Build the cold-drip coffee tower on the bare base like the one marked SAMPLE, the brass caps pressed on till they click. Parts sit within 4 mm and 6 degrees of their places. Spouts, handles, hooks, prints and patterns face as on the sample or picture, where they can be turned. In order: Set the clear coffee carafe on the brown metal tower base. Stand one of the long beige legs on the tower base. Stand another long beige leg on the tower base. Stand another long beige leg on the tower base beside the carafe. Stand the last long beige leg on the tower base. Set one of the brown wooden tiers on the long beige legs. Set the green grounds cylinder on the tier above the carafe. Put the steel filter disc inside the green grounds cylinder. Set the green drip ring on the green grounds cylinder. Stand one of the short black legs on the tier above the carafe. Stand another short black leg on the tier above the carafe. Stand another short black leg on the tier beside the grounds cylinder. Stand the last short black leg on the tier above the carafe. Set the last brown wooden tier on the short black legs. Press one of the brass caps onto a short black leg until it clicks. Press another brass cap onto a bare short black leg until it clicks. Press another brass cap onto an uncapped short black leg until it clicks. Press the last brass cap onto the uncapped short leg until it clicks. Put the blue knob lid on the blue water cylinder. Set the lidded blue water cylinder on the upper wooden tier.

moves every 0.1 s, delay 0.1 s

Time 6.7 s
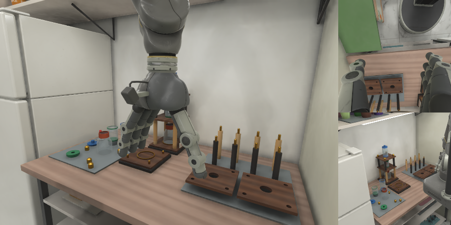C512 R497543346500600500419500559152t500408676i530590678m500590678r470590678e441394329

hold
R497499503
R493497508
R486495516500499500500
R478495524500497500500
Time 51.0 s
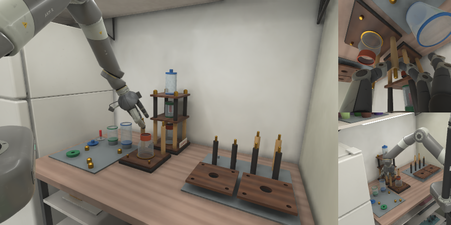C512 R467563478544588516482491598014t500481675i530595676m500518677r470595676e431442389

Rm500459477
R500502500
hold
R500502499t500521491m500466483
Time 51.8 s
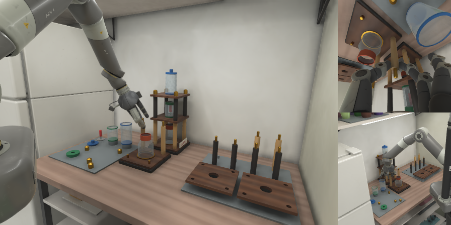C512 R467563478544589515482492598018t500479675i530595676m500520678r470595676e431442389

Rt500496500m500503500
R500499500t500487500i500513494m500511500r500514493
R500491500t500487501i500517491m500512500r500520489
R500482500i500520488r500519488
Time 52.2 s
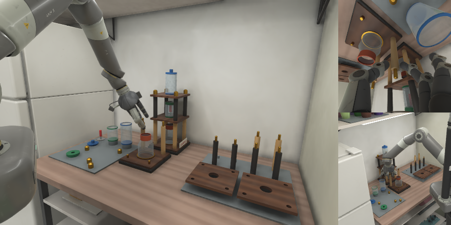C512 R467563478544589515482492598033t500471675i530602673m500527678r470602673e431442389

R500470499500499500500i500516489r500514490
R501459500500498500500i500513490r500511491
R501452499500498500500r500508493
R501449499500498500500i500504496r500505496
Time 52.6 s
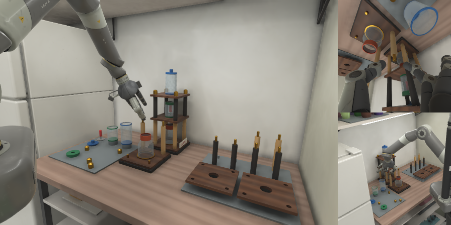C512 R467548478543589516480492598046t500465676i530621660m500534678r470621660e431436384

R504448497500498499500i500502498
R508449494500498499500
R513452490
R519456486499498500500
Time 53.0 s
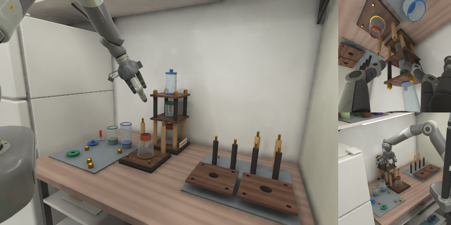C512 R470525476544588518477491597046t500464676i530624657m500534678r470625657e430428374

R526465481499497500500
R532474476500498499500
R538486472500498499500
R541495470500498500500
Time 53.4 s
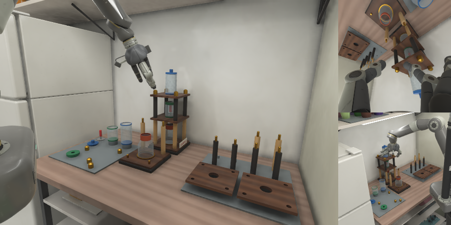C512 R482511467544588520473492596046t500464676i530624657m500534678r470625657e431421362

R543501470500497500500
R544504471500497499500
R545505474500498499500
R546505477499498500500
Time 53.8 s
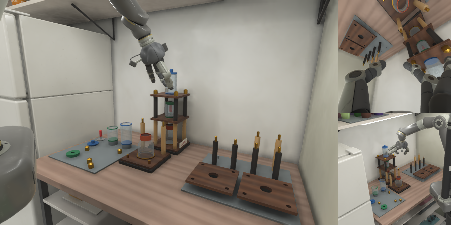C512 R500512453543587522469492595046t500464676i530624657m500534678r470624657e435418353

R548505480499497500500
R550505483500497499500
R551507488500497499500
R551509492500497499500
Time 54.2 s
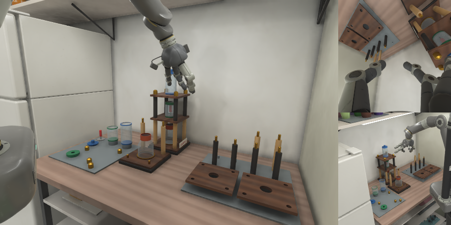C512 R522514444543588523465493593046t500464676i530624657m500534678r470624657e441419350

R551511495501497499500
R550513497501497499500
R549516498500498499500
R549520500500498499500
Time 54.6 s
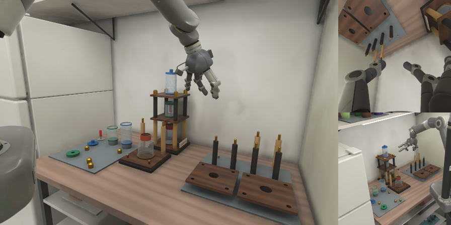C512 R544519442542587525460493591046t500464676i530624657m500534678r470624657e454425353

R548522501501497499500
R547523501501497499500
R546524502501497499500
R545526504
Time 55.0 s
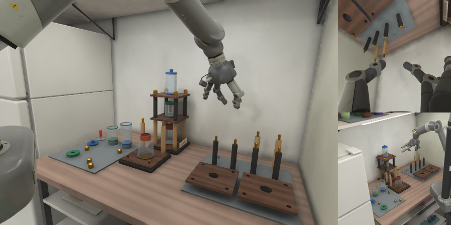C512 R565529441541587526457493590046t500464676i530624657m500534678r470624657e469436356

R545526504500498499500
R544526504500497499500
R542527503
R538527503501498499500
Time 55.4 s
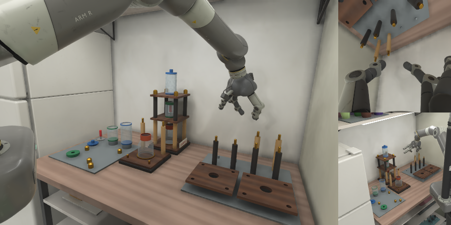C512 R585541442540587527453494588046t500464676i530624657m500534678r470624657e484452360

R528524503
R517521502
R507514502
R502509502
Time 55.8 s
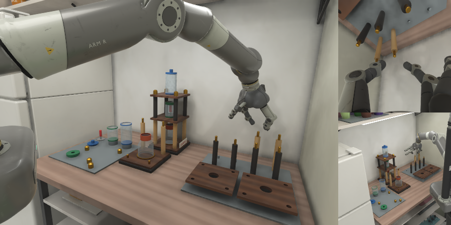C512 R596551443540587528452494588046t500464676i530624657m500534678r470624657e493469363

R500504501
R499501500500500499500
hold
hold
